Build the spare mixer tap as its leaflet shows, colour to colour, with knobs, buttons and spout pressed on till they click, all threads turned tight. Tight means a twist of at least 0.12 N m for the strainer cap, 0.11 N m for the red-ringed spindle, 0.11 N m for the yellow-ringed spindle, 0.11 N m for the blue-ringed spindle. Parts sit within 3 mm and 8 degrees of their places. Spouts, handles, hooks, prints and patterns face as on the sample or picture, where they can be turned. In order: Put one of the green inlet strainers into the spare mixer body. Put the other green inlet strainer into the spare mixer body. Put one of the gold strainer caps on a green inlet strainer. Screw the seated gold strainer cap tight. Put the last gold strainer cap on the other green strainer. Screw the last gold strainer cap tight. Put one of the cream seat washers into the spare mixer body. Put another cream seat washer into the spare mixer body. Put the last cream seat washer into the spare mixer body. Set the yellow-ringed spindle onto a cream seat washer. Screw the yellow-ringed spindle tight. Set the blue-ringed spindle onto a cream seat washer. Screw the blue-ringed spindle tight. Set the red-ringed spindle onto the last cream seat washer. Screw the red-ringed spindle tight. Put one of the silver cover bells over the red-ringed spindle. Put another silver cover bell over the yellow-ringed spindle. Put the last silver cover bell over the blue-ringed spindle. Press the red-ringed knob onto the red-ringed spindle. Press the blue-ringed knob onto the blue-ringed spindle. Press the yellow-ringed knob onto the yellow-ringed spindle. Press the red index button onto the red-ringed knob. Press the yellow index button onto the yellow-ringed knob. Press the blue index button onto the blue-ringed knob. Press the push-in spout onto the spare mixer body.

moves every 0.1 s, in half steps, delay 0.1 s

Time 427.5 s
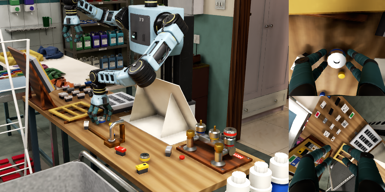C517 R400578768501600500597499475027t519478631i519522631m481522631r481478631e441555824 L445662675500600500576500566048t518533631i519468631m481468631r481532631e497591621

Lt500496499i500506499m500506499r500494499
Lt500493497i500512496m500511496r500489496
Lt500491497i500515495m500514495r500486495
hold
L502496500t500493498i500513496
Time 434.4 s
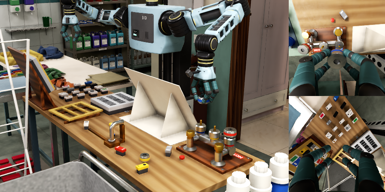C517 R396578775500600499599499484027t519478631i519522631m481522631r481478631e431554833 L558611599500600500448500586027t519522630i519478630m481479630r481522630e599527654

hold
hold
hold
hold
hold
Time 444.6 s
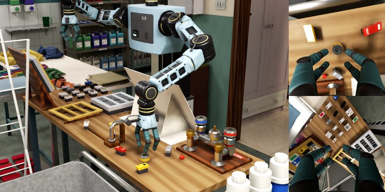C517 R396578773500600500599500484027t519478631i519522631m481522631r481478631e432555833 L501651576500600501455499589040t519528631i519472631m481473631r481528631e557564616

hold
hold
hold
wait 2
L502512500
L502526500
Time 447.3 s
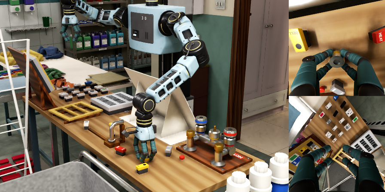C517 R396578773501600500599499484027t519478631i519522631m481522631r481478631e432555833 L499662575500600500456500590014t519514630i519484630m481484630r481516630e551570616

L502456502
L502450500
L502452502
L502462502
L500476502
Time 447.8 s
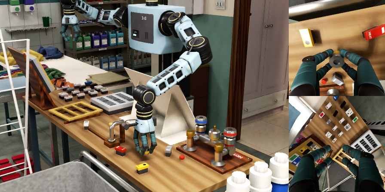C517 R396578773501600500599499484027t519478631i519522631m481522631r481478631e432555833 L499655575500600500456500590014t519514630i519484630m481484630r481516630e555566616

hold
hold
hold
L512494502
L529486504500498502500
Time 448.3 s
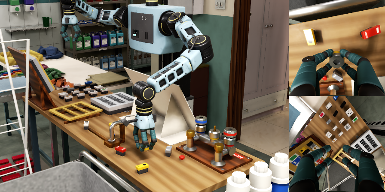C517 R396578773501600500599499484027t519478631i519522631m481522631r481478631e432555833 L499651575500600500456500590014t519514630i519484630m481484630r481516630e556565616

L553474507500496502500
L576462510500494500500
L596448512500494500500
L611440514500492500500
L621436515500492500500
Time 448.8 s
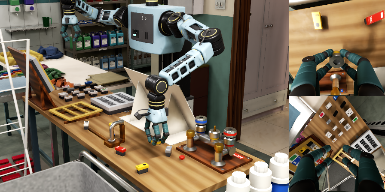C517 R396578773501600500599499484027t519478631i519522631m481522631r481478631e432555833 L512644577500600500453500588014t519514630i519484630m481484630r481516630e566558618

L625436516502490500500
L625434516502490500500
L625434516502490500500t499488496r501481491e571434561
L625436516502492500500e565442566
L625444518502492500500
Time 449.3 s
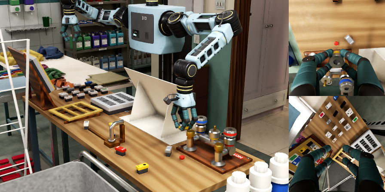C517 R396578773501600500599499484027t519478631i519522631m481522631r481478631e432555833 L539630580499600499447500585014t519514630i519484630m481484630r481516630e584542629

L622460520502492500500
L614480523500490500500
L596502524
L578516522500494498500
L551524518
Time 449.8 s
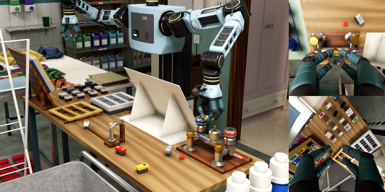C517 R396578773501600500599500484027t519478631i519522631m481522631r481478631e432555833 L563625584499600499442500582014t519514631i519484630m481484630r481516630e595532642

L528522511
L511514505
hold
hold
hold
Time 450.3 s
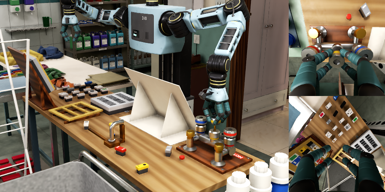C517 R396578773500600500599500484027t519478631i519522631m481522631r481478631e432555833 L568628586500600500442500581014t519514631i519484630m481484630r481516630e595531644

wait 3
L500502502
L500506502
L498510502
L498514502
L498518502
L500518502
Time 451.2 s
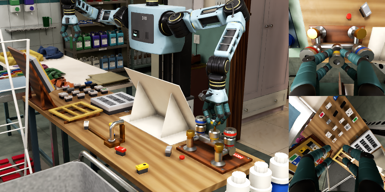C517 R396578773500600500599500484027t519478631i519522631m481522631r481478631e432555833 L568630586500600500442500581014t519514631i519484630m481484630r481516630e595532643

L502516502
L502514502
L500512502t499489496i501519492m501519492r501481491
L500508502
hold
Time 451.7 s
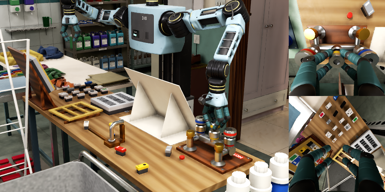C517 R396578773500600500599500484027t519478631i519522631m481522631r481478631e432555833 L568633586500600500441500581014t519514631i519484630m481484630r481516630e594533641

hold
L500502502
L500506502t499488495i501520491m501520491r501480490
L500510502t499490496i501517493m501517493r501483492
L500516502t499488495i501519492m501519491r501481491
L502522502t499487495i501521490m501521490r501479490
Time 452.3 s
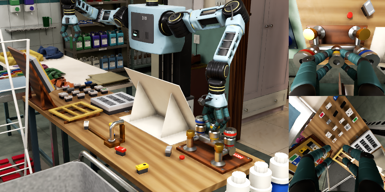C517 R396578773500600500599499484027t519478631i519522631m481522631r481478631e432555833 L567634586500600499441500581014t519514630i519484630m481484630r481515630e594533641

L502526502i501523490m501523489r501478490
L502526502t500484493i500525488m500524489r500477489
L500528500t500483492i500526487m500525488r500476488
Li500527486m500526487r500475488
Lt499483492i500528486
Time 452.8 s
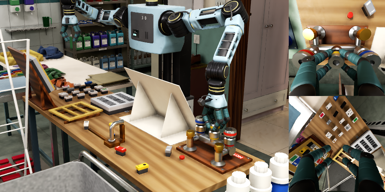C517 R396578774501600500599499484027t519478631i519522631m481522631r481478631e432555833 L567635586500600498441501581013t519513630i519484630m481484630r481514629e594534640

L502526500t499482491i500530484m500528485r500474486
Lt499481491i500531483m500529484r500472485
Lm500530484
Lt499481490i500532482m500531483r500471484
L502524500
L502520500504502501500
L500516500504506501500t499480490r500470483
L500510500502508502500i500533481m500532482
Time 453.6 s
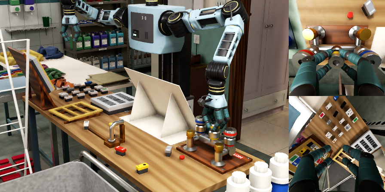C517 R396578774501600500599499484027t519478631i519522631m481522631r481478631e432555833 L567635586500600499442501581012t519512629i519484630m481484629r481514629e594534640

L500504500502510500500
L500498500502510500500
L500496500502508500500
L500494502500506502500
Lm500531483e505502505
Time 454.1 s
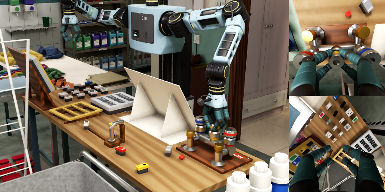C517 R396578773500600500599500484027t519478631i519522631m481522631r481478631e432555833 L568635586500600500447500585012t519512629i519484630m481484629r481515629e594533641

hold
L500496502500502500500t499480490i500532482m500530484r500470483
hold
Lt499481490i500531483m500529484
Lt499485494i500524489m500523490r500477489
Lt500495498i500509497m500508497r500492497
Lt500501500i500499500m500499500r500501500
Lt500503500i500497500m500497500r500503500
